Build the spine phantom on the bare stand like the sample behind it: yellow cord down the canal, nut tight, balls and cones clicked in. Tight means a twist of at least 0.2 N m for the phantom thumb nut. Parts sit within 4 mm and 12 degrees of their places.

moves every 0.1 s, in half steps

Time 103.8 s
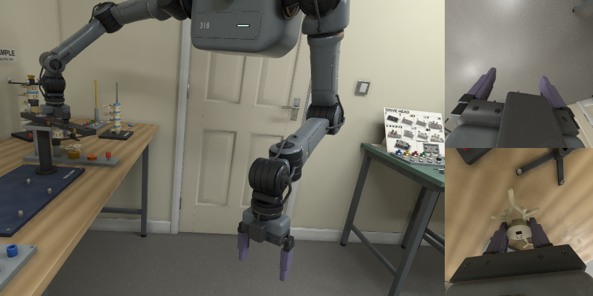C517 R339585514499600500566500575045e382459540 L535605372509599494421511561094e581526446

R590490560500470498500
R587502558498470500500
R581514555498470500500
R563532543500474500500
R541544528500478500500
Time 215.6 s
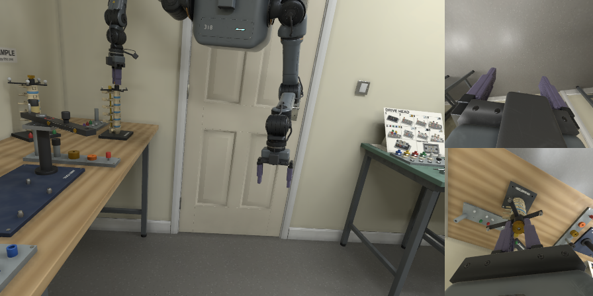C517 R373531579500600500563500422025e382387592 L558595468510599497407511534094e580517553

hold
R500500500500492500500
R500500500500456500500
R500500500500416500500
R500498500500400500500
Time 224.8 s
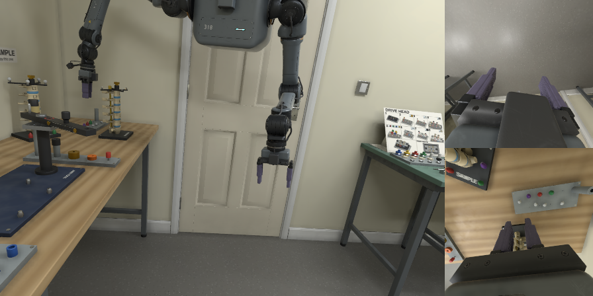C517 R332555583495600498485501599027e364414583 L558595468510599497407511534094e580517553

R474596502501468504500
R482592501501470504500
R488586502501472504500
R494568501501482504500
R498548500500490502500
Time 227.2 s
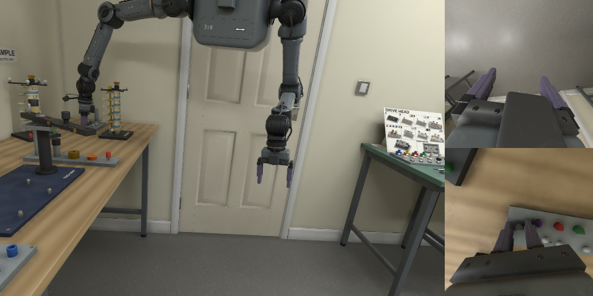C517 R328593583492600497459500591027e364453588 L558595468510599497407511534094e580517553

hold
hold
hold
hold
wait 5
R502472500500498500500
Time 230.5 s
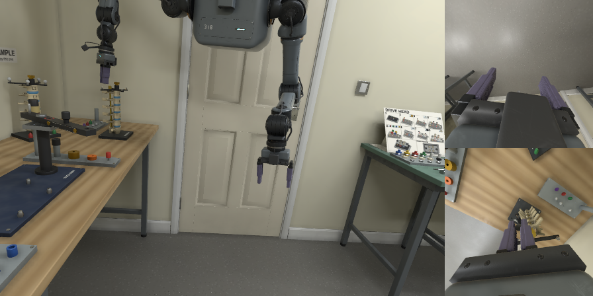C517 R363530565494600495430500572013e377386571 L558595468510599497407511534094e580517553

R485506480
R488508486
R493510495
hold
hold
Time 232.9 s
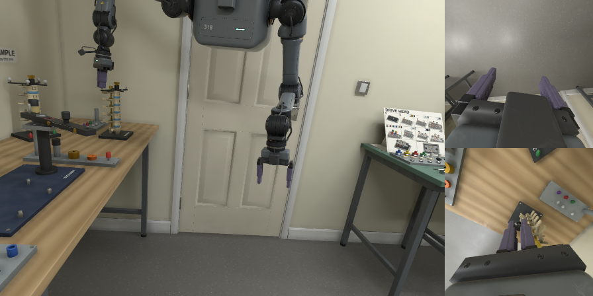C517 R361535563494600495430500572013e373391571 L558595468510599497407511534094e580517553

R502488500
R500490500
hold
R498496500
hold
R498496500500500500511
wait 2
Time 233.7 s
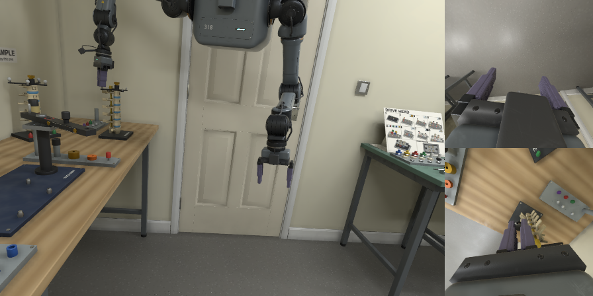C517 R361534563494600494430500572013e374389571 L558595468510599497407511534094e580517553

hold
hold
hold
R502498500
R503476504
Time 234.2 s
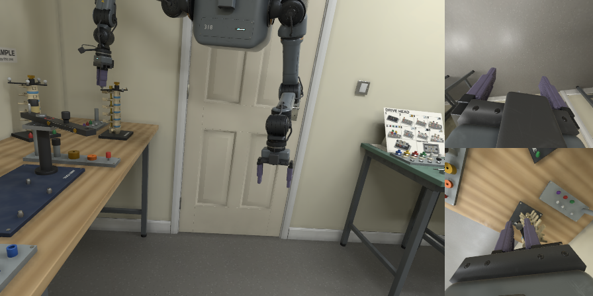C517 R361533563494600494430500572024e375389571 L558595468510599497407511534094e580517553

R498458512498498502500
R477472534495494505500
R458502555493490505503
R447526562491488505500
R443542565489488508500
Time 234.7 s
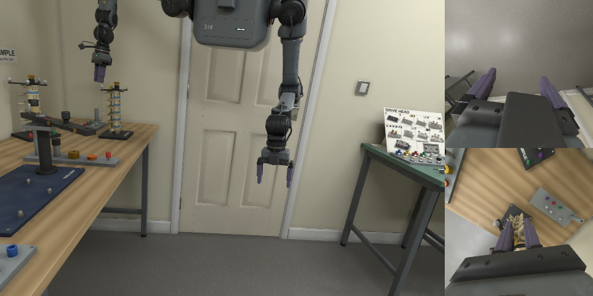C517 R352532575490599488425501566024e376387576 L558595468510599497407511534094e580517553

R443548563489488508500
R445552563489486508500
R448558558489486510500
R451566554489488510500
R458574545489488508500
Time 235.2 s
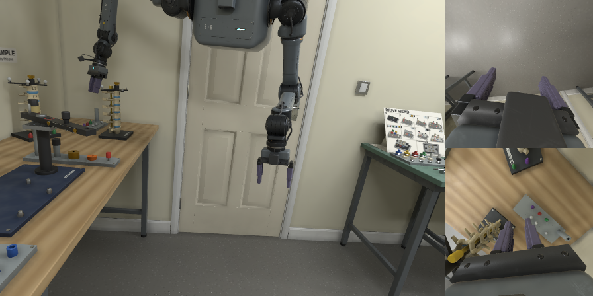C517 R337548591485596476417501556027e367408586 L558595468510599497407511534094e580517553

R465582537489488508500
R472588528489488510500
R479592519489488510500
R486590512489490508500
R491582507491490507500
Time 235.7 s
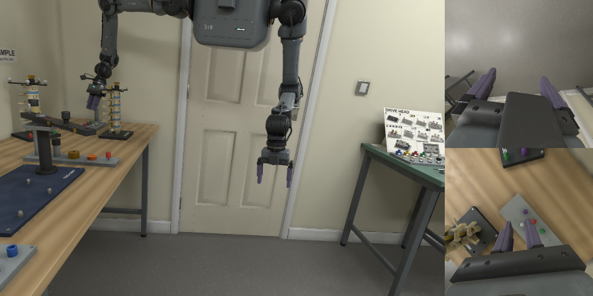C517 R331572597483592464411501545027e363439591 L558595468510599497407511534094e580517553

R494566503495494505500
R498548500496498503500
R498526500498500502500
hold
R498500500
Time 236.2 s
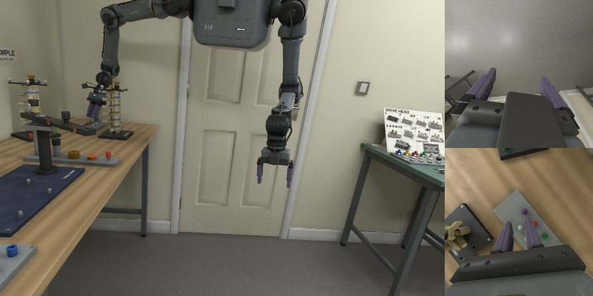C517 R331581597482591462410500543027e365454592 L558595468510599497407511534094e580517553

hold
hold
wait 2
R500520500
R500540498
R504544497
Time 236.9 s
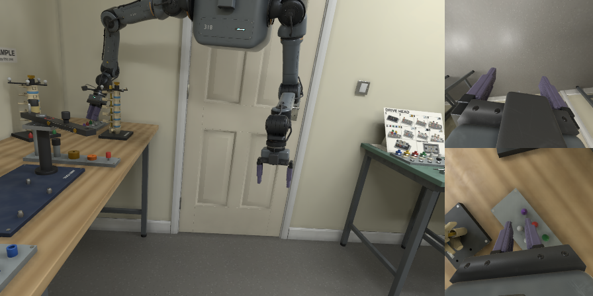C517 R330585597482591462410500543027e366458592 L558595468510599497407511534094e580517553

R502536500
R500528502
R500520502
R500512500
hold
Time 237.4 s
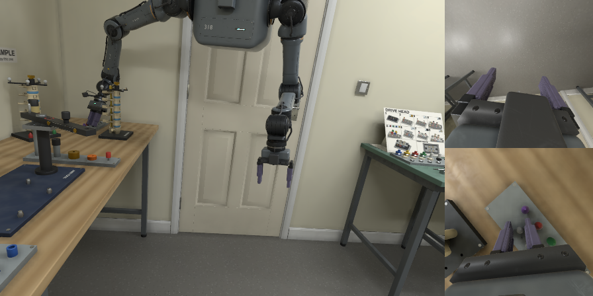C517 R331592597482591462410500543027e369466593 L558595468510599497407511534094e580517553

hold
R500500500500500500473
hold
hold
hold
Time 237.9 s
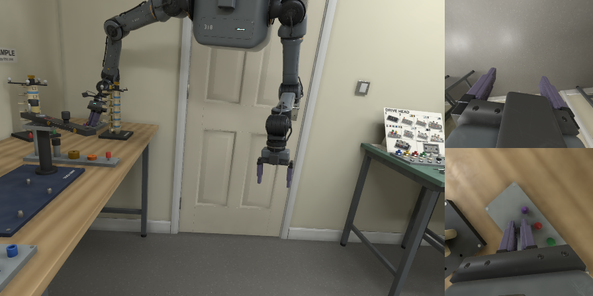C517 R331592597482591462410500543013e369466593 L558595468510599497407511534094e580517553

hold
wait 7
R506476501500502500500
R515450504500504500500
R527434508500506500500
R544430512500510500500
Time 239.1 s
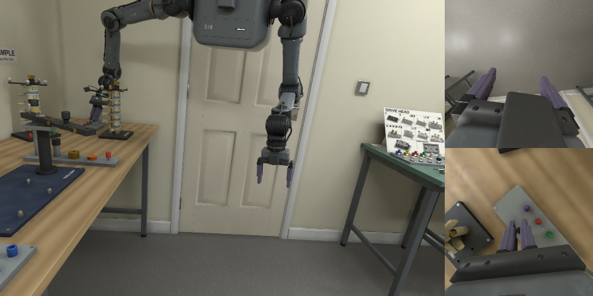C517 R334583598480591463411500546013e365455592 L558595468510599497407511534094e580517553

R554426512500512500500
R554424512500512498500
R548426511498512498500
R544434512498510500500
R538448509500508500500
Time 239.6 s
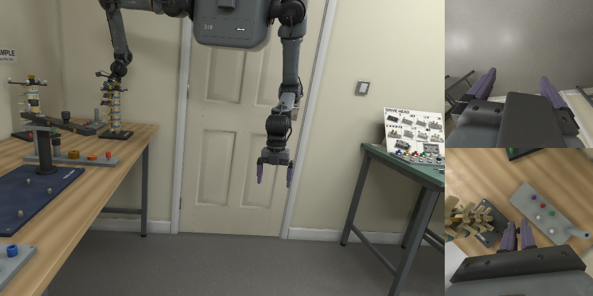C517 R348563601476591465417499556013e363434591 L558595468510599497407511534094e580517553

R527464506500506500500
R513480504
R504494501
hold
hold
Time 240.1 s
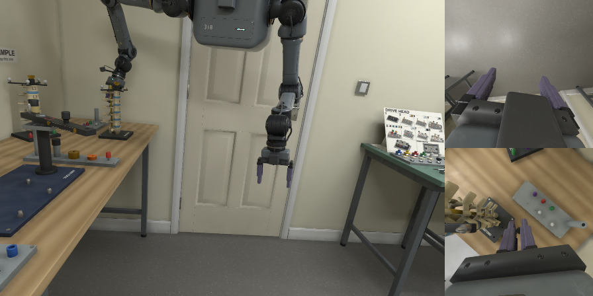C517 R352558602475591466419499558013e363430590 L558595468510599497407511534094e580517553

B502501495
B507504483
B514508466
B521511450
B525513440
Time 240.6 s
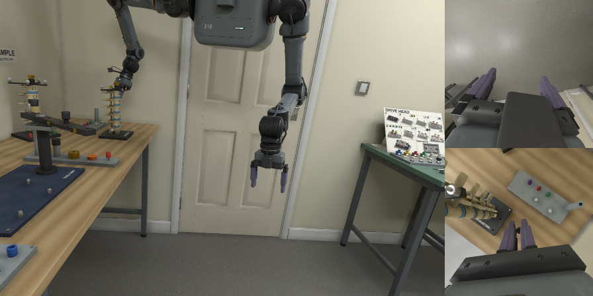C517 R360558612471591469426499567013e368430597 L549595455510599495411511545094e580517540

B526513438
B524512441
B520510451
B514508465
B507504483
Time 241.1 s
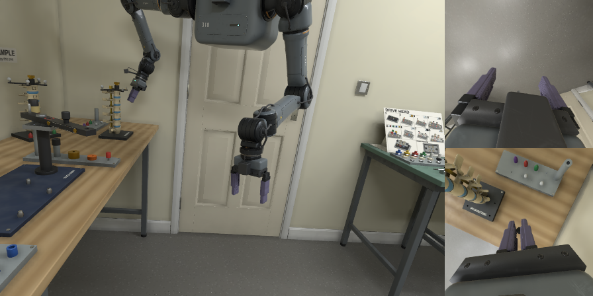C517 R374558625466590475440499580013e381430611 L531595436509599494421511560094e578517512

hold
hold
hold
hold
hold
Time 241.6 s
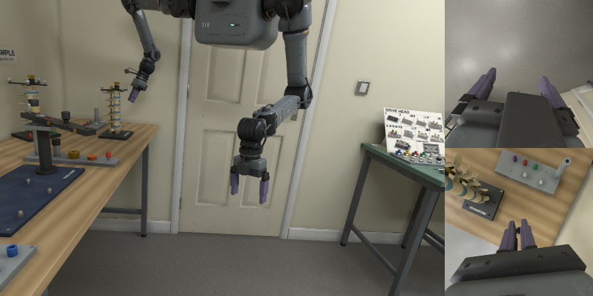C517 R374558626466591475440499580013e382430611 L531595436509599494421511560094e577517511

hold
R497472492500498500500
R491444481500496500500
R481428464500494500500
R474426445500492498500
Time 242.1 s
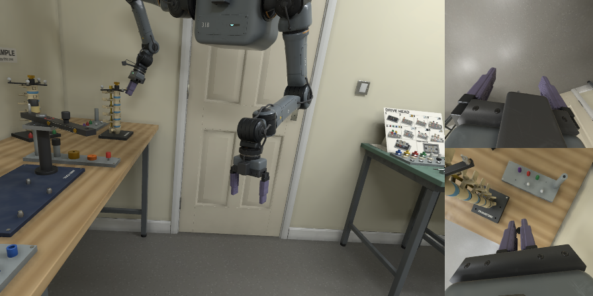C517 R371545620466591474437499578013e382419608 L531595436509599494421511560094e577517511

R465432430498490498500
R460444421498490498500
R460452419500492500500
R462458423500494500500
R471468438500494498500
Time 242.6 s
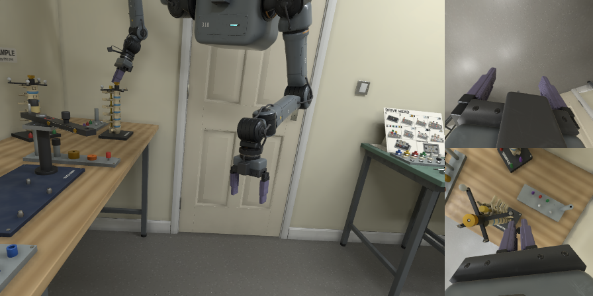C517 R361531599469591471431500573013e385398598 L531595436509599494421511560094e577517511

R479478457
R489488477498498500500
hold
hold
hold
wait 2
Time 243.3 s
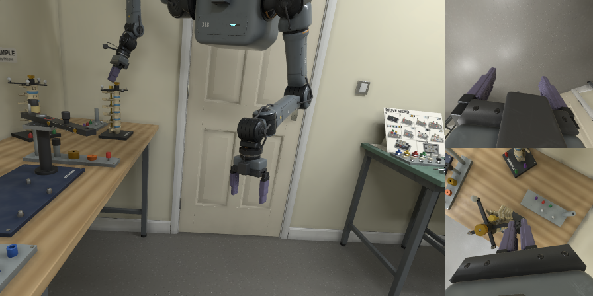C517 R359529595470590470430501572013e386394595 L531595436509599494421511560094e577517511

hold
R492502485
R486506474502500500500
R491510481
R497510494
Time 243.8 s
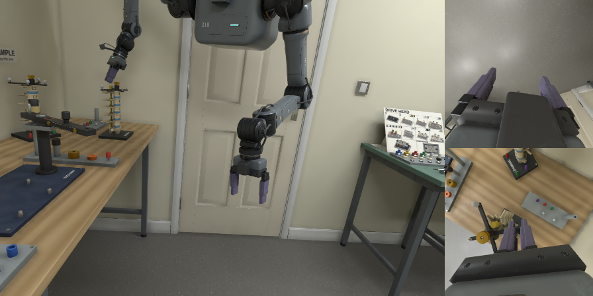C517 R357531591470591471430500572013e385394594 L531595436509599494421511560094e577517511

hold
R500502500
hold
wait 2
R500502502
R500504502
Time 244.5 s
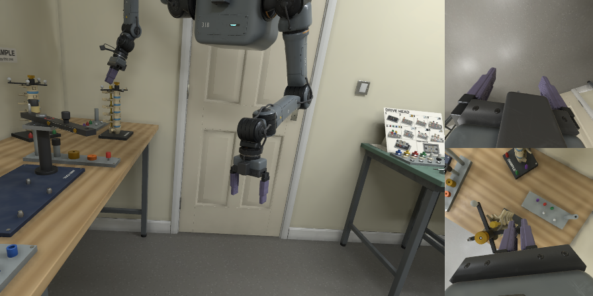C517 R357532591470591471430500572013e385395595 L531595436509599494421511560094e577517511

R500508500
R500512500
hold
R500502500
hold
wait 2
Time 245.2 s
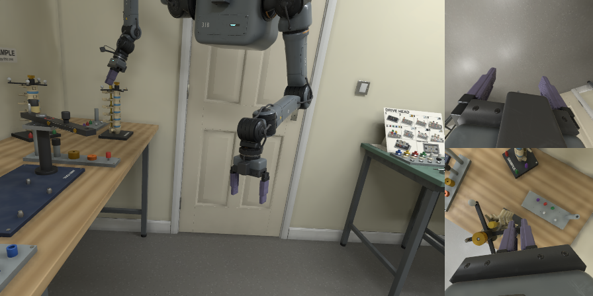C517 R357533591470591471430500572013e384397596 L531595436509599494421511560094e577517511

R500514500
R500526500
R502522500
R502514502
R502504502
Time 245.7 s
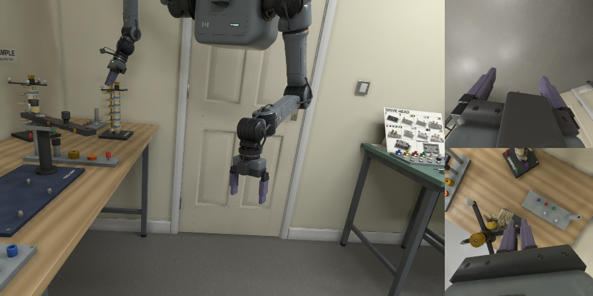C517 R357535591470591470430500572013e384399597 L531595436508599494421511560094e577517511

R502492502
R500488502
R500488500
R500492500
hold
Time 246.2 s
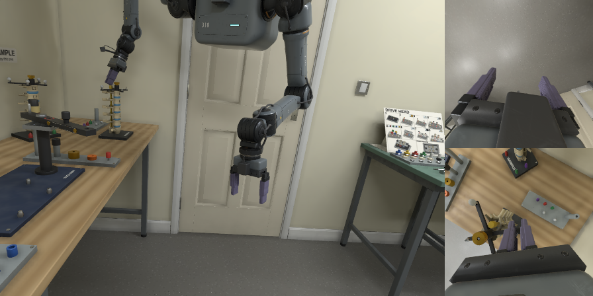C517 R357533591470591471430500572013e384397596 L531595436509599494421511560094e577517511

hold
R500496500498500500511
hold
hold
hold
hold
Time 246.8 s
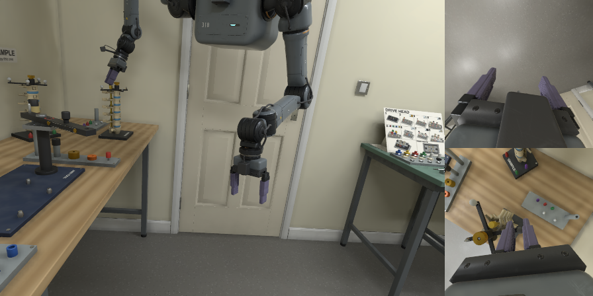C517 R357533591469590470430500572024e385396596 L531595436509599494421511560094e577517511

hold
R505488505
R515466518
R515470536500506502500
R504504558497518507500
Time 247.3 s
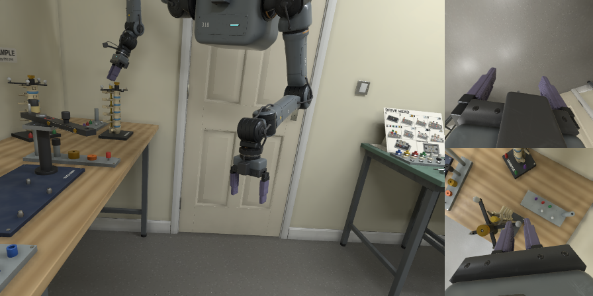C517 R359528596468590471432499573024e387393595 L531595436509599494421511560094e577517511

R490542570496526511503
R480566572494528511500
R471578565494530513500
R467582562496530513500
R462584556496530513500
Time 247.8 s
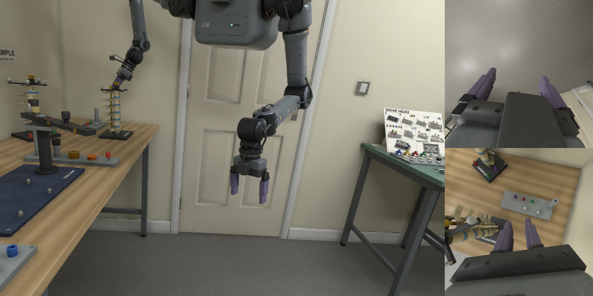C517 R353545614452585477453498588027e383415608 L531595436509599494421511560094e577517511

R453584549496530513500
R445584538496532513500
R438584529496532513500
R434580520496530513500
R433572514496528513500
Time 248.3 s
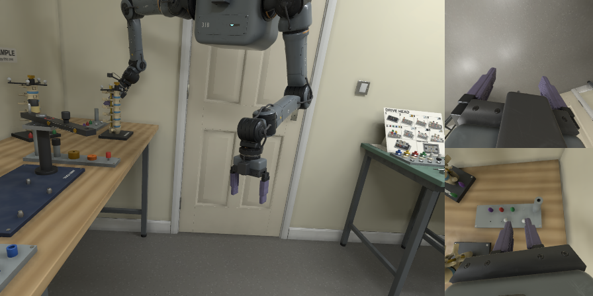C517 R338568624438578488480499598027e382441611 L531595436509599494421511560094e577517511

R442564506497524510500
R464554503499516506500
R482536503
R494514501500504500500
R498502500
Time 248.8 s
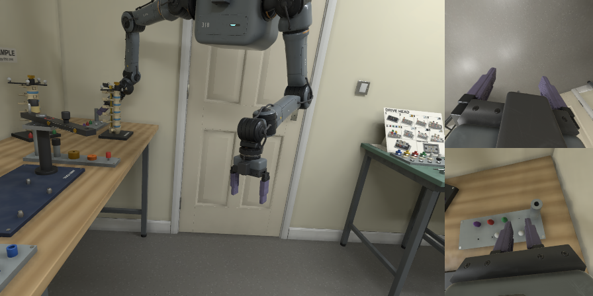C517 R330580625433574495492500600027e383455610 L531595436509599494421511560094e577517511

hold
hold
hold
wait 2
R500520500
R502540500
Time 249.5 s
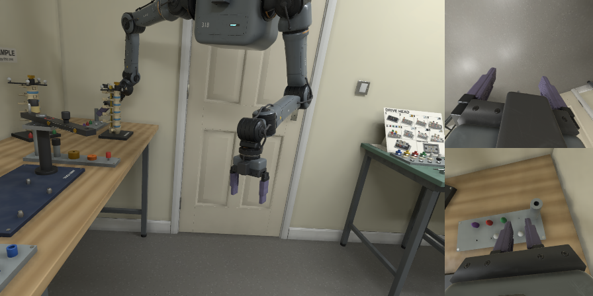C517 R329583625433574495493500600027e383456610 L531595436509599494421511560094e577517511

R504544497
R502536498
R500526500500500502500
R500520500
R502512500
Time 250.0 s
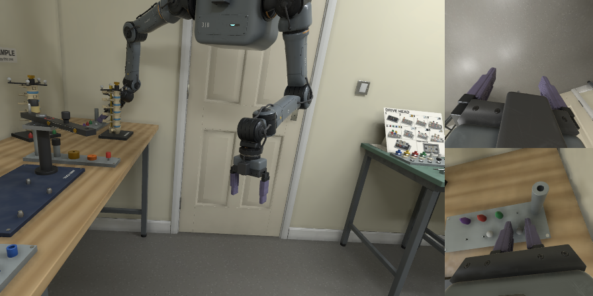C517 R330591625433574495492500600027e385466608 L531595436509599494421511560094e577517511

R500504500
hold
R500500500500500500473
hold
hold
hold
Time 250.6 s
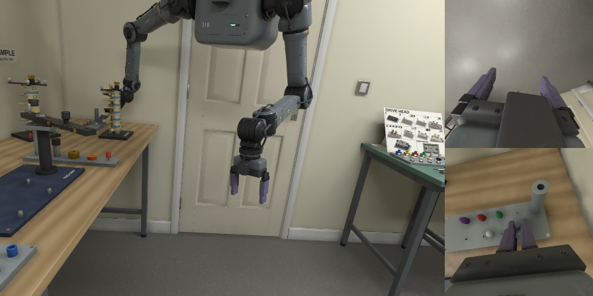C517 R330591625433574495493500600014e386467608 L531595436509599494421511560094e577517511

hold
hold
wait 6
R509474495500498500500
R520448487500494500500
R541432476500488498500
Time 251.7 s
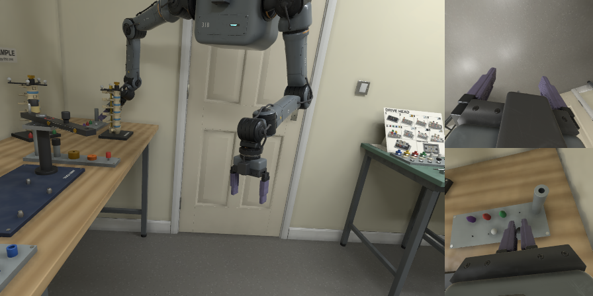C517 R332585623433574494491500600013e384460609 L531595436509599494421511560094e577517511

R556426468500482500500
R563424464500480500500
R565422462498480500500
R567420460498478500500
R567420462500478500500
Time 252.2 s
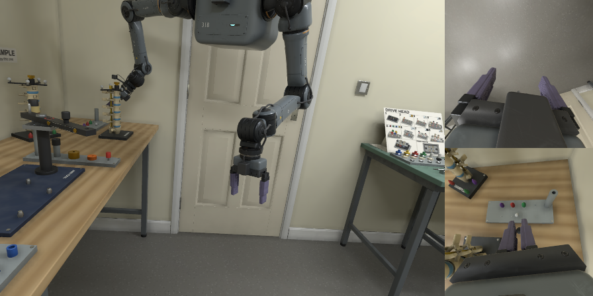C517 R349564613435574483473499596013e382440611 L531595436509599494421511560094e577517511

R567422462500478500500
R565422460498480500500
R567422460498480500500
R567422458498478500500
R566424454498478500500e505450493
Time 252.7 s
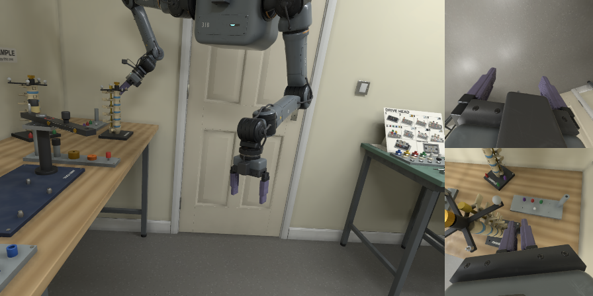C517 R367543603440574471456499590013e382424610 L531595436509599494421511560094e577517511

R563426450498478500500
R562432440498478500500e509448493
R555442431500478500500e516448496
R536466418498476500500e512460496
R519492410498476500500
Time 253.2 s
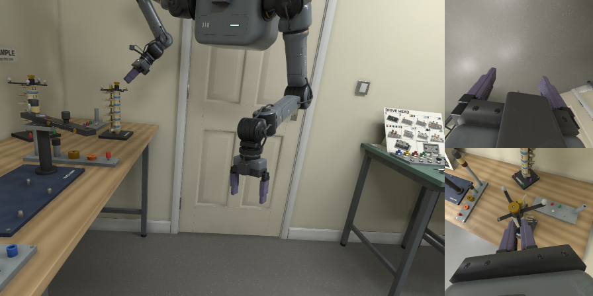C517 R382526585447574459439499579013e384411608 L531595436509599494421511560094e577517511

R505508422500480500500
R498512446500486498500
R498508472500492498500
R499502490
R500500498
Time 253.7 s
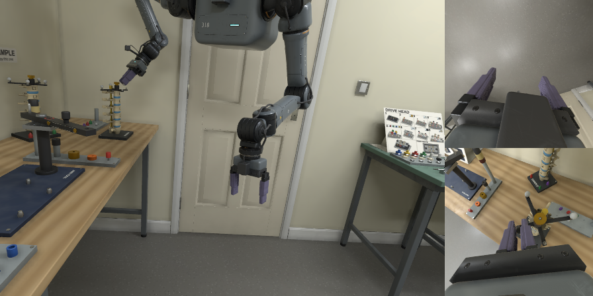C517 R382528572452574453430500571013e384410607 L531595436509599494421511560094e577517511

hold
hold
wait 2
R494504489
R491506479
R494508485
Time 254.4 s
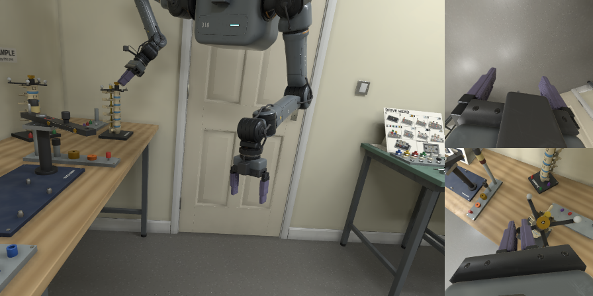C517 R381529570452574453430500572013e384411607 L531595436509599494421511560094e577517511

R497510494
hold
hold
hold
R500502500
R500506500
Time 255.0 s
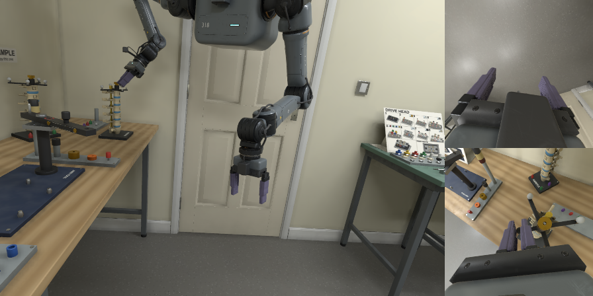C517 R380531569452574453430500572013e384412608 L531595436509599494421511560094e577517511

R500510500
R500510500
R500506500
hold
hold
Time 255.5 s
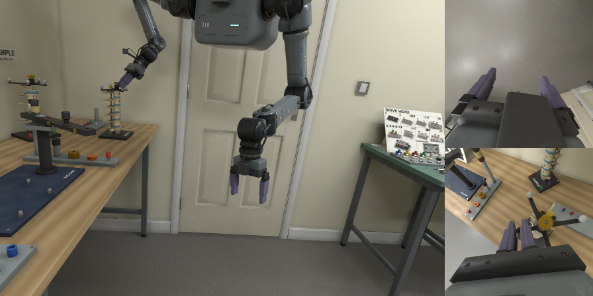C517 R380532569452574453430500572013e384414608 L531595436509599494421511560094e577517511

R500512500
R500522500
R500518502
hold
R500506502502500500500
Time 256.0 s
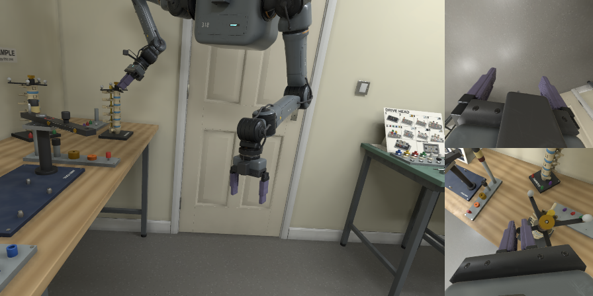C517 R380534569451573453430500571013e383416609 L531595436509599494421511560094e577517511

R500498502
R500494502
R500492502
R500492500
hold
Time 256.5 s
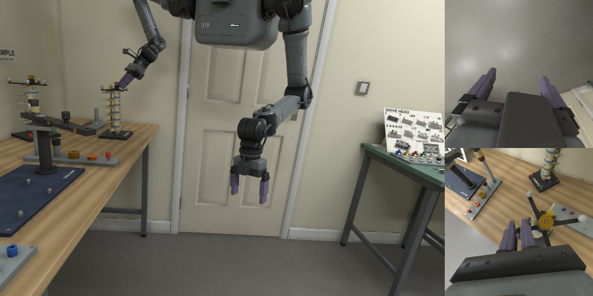C517 R381532569452574453430500571013e383414608 L531595436509599494421511560094e577517511

hold
R498496500498500500510
hold
hold
R498496500500500502500
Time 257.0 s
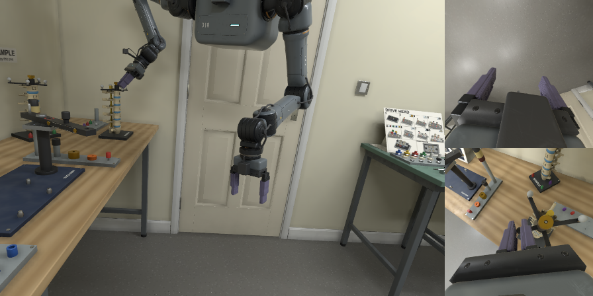C517 R381532569452574453430500571018e383414608 L531595436509599494421511560094e577517511

hold
hold
R505498503
R516480514
R525462531
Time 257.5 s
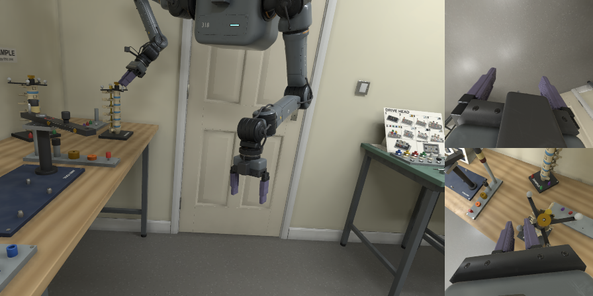C517 R383529571452574453430500571023e384413608 L531595436509599494421511560094e577517511

R521460558502498500500
R510470579504494497503
R485494591505490495500
R461522591507488495500
R445542579509488495500
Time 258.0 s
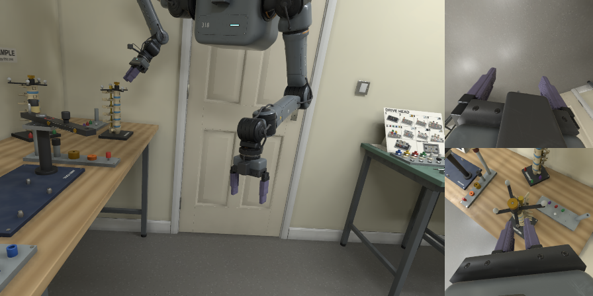C517 R379527594458578453425499566025e384407605 L531595436509599494421511560094e577517511

R437554566509490493500
R431564551509490493500
R427572537509488495500
R427576525509488495500
R427578515509490495500
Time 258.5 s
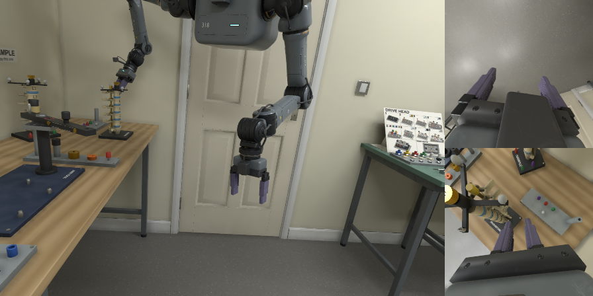C517 R360546605468584455418499557026e382417608 L531595436509599494421511560094e577517511

R426578509509490495500
R426580505511490494500
R426580503511490494500
R427580501509488495500
R431576500510490497500
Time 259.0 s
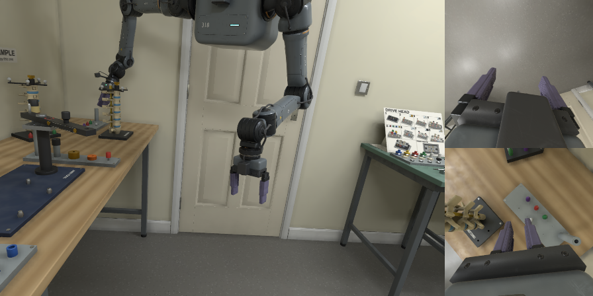C517 R340568606478589459412500547026e381436610 L531595436509599494421511560094e577517511

R437570501508492497500
R456560500506494497500
R476548502504496497500
R490528501
hold
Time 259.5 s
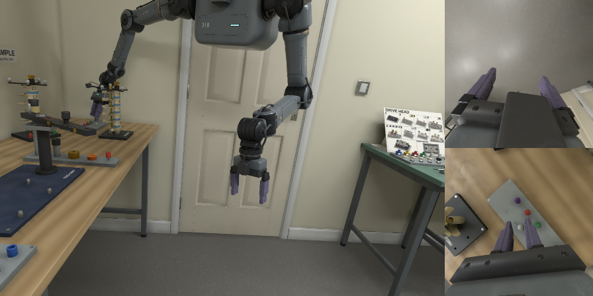C517 R331581606482590461410501544026e382454609 L531595436509599494421511560094e577517511

R500500500502500502500
hold
hold
hold
hold
R500520498
